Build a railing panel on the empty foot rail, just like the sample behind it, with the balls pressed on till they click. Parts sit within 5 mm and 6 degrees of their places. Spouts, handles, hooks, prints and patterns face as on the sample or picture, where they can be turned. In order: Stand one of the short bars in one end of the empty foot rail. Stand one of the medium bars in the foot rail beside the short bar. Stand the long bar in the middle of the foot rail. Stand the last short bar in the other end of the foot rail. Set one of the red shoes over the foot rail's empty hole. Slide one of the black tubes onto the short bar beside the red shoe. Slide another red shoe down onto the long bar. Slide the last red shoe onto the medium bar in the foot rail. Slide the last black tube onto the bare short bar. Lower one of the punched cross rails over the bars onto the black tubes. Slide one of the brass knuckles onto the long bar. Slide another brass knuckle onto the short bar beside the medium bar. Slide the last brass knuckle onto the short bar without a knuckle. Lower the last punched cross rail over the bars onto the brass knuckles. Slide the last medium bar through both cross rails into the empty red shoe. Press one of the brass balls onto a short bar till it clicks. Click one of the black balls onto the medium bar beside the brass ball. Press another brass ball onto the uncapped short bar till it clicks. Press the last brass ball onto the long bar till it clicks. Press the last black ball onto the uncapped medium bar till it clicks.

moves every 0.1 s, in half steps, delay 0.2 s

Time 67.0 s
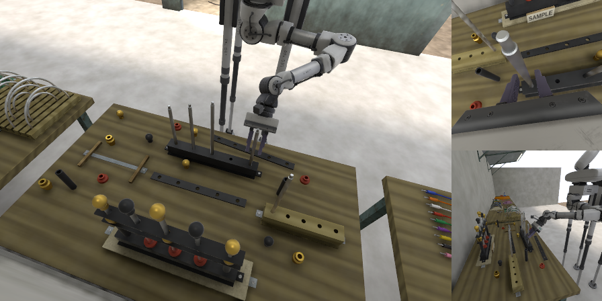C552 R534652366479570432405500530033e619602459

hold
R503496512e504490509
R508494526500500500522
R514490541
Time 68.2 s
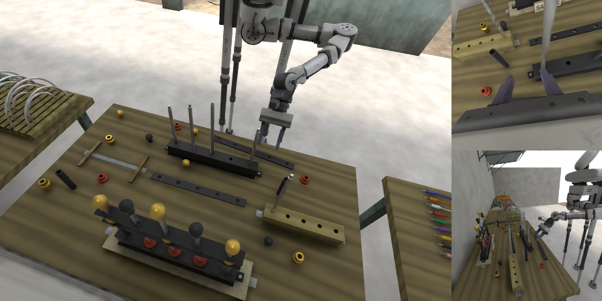C552 R556655372479570432405500530055e626599480

R603526480
R605530484501500502500
R601524484
R585526486
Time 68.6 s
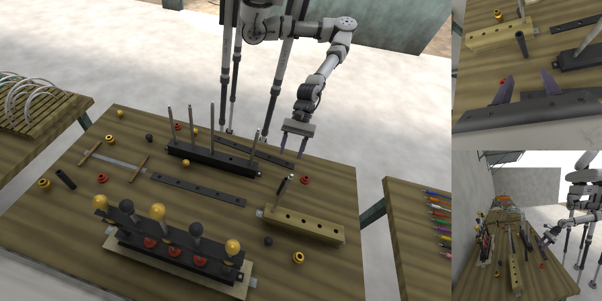C552 R575661369478570432405500530055e627595487

R561524487
R534520489
R512514492
hold
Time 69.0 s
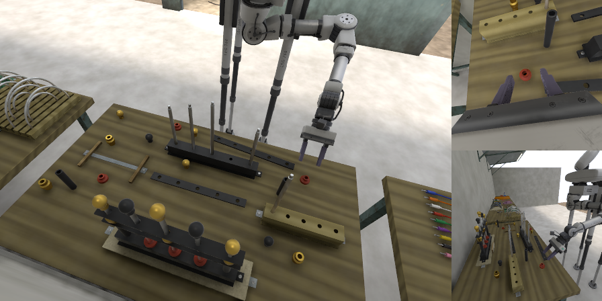C552 R591666366478570432405499530055e628597488

R500502500
hold
hold
hold
R497508495
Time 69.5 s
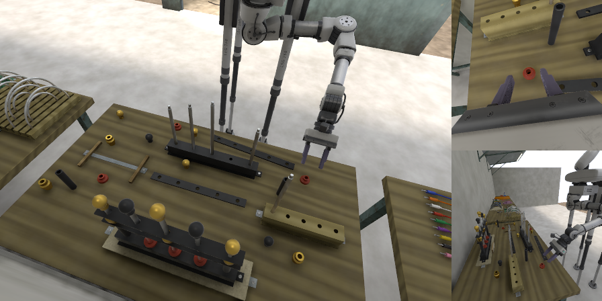C552 R592667365478570432405499530055e628597487

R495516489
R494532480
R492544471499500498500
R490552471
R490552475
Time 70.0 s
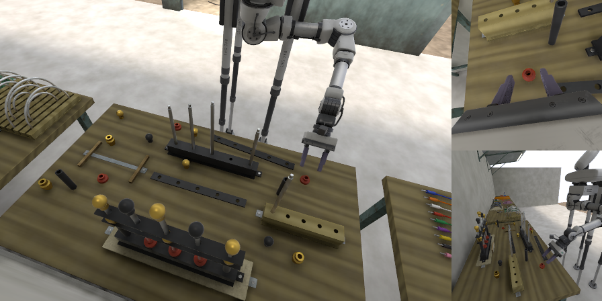C552 R590673361478570432405499530055e627601482

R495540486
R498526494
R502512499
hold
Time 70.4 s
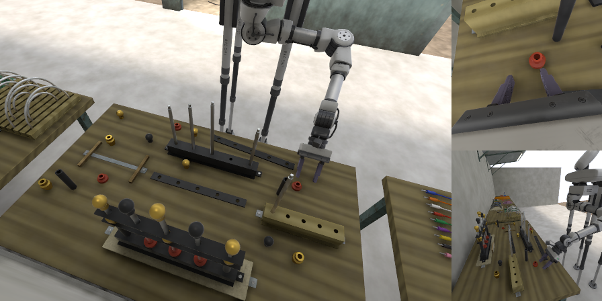C552 R589681357478570431405500530055e626608478

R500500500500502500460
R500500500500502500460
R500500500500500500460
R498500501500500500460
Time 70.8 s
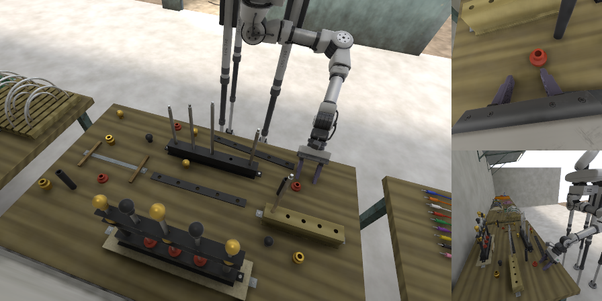C552 R589682357478569432405500531047e626608478

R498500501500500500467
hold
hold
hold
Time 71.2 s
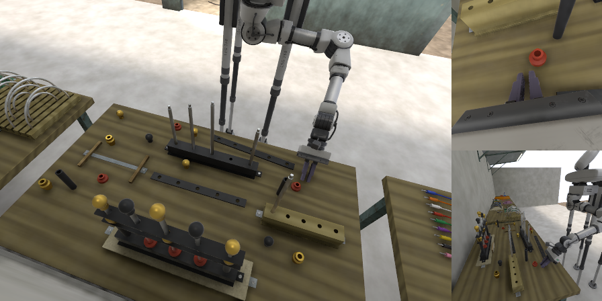C552 R589682358478570432405500531000e626608478

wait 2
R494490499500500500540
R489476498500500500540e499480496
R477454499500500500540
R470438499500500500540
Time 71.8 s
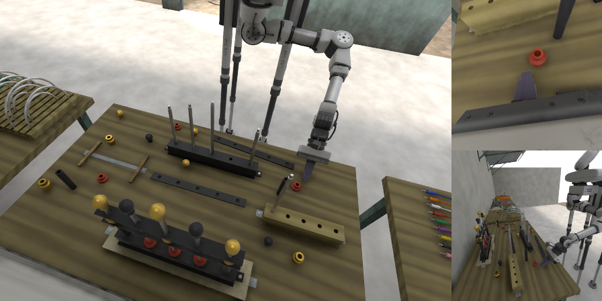C552 R588681357478569432405500530000e626606478

R470438499500500500540
R477448499500500500538
R483472497
R489492495
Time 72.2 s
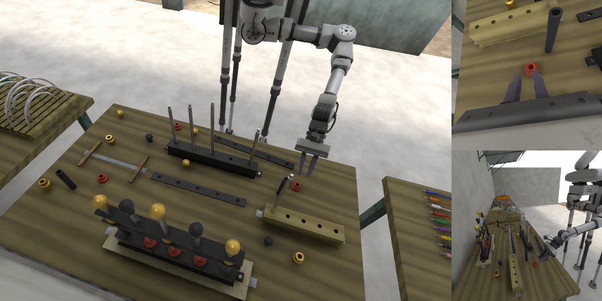C552 R582668357478570432405500530046e626600478

R497504495
hold
hold
hold
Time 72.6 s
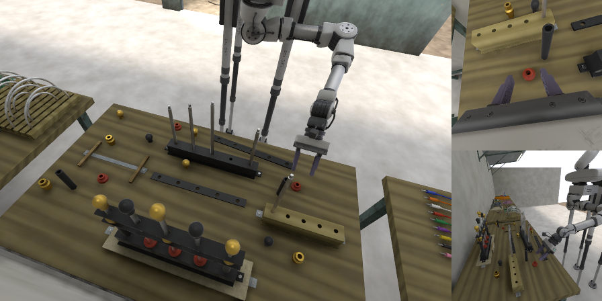C552 R581667356478570432405500530055e626600477

R498506497
R496516491
R494530480
R491544472
R491552472
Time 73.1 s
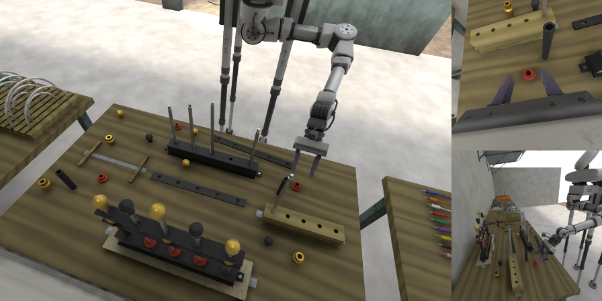C552 R580669355478570432405500531055e625602474

R491552477
R494540485e492522481
R498526494
R500512500
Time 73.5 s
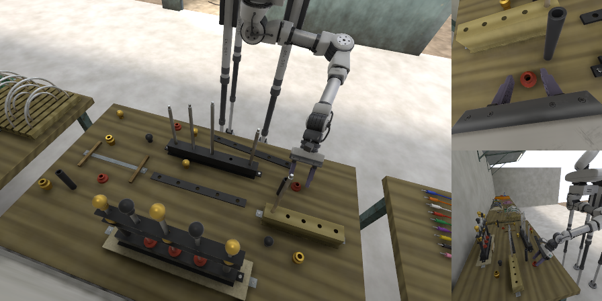C552 R578680349478569432405500531055e623609469

hold
R500500500
hold
R500500500502500499460
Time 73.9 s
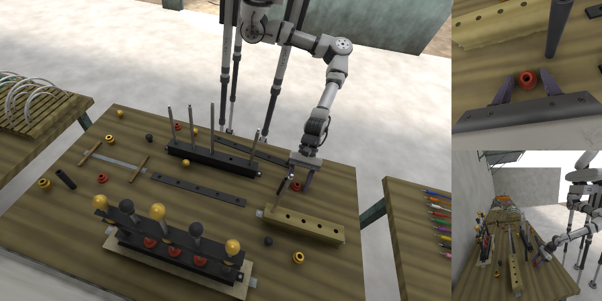C552 R579682349478569432405500530055e623610468

R500500500502500499460
R500500500500500500460
hold
R500500500501500502460
R499500498500500500463
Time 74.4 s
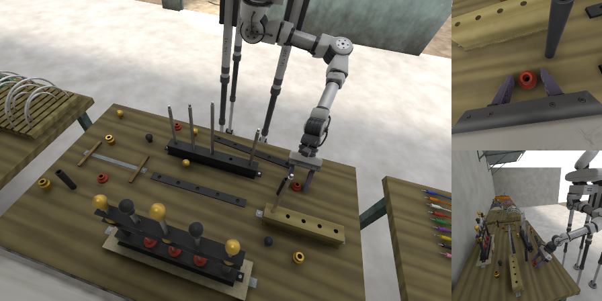C552 R579682349478570432405500530044e623610468

hold
hold
hold
hold
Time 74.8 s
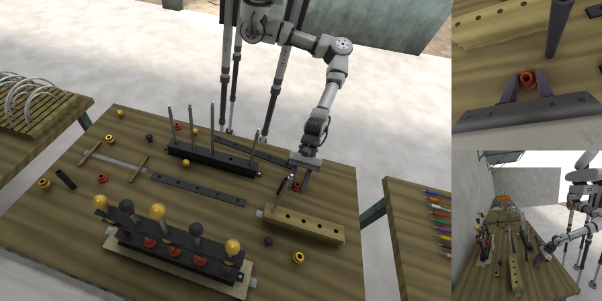C552 R578682349478570432405500530035e623610468

hold
R500488500
R499474503
R491464516
R480462531501504502500
R459464550498506501500
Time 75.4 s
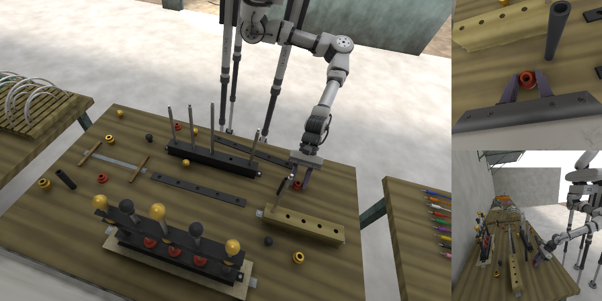C552 R578678351478570432405500530035e623607469

R440468565498506501500
R424470569
R415470563498500501500e506520523
R408472556
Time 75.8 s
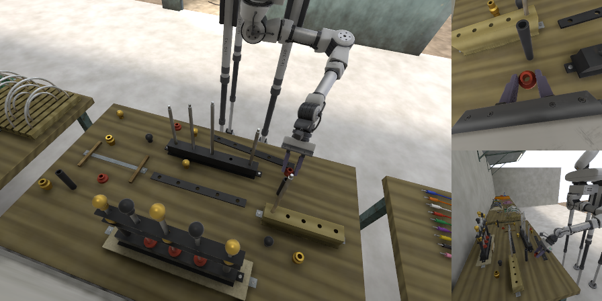C552 R564670365476569432406500534035e626607477

R406472550500498500500
R404472547503498501500
R404480547504498499500e483524458
R401484546e477520445
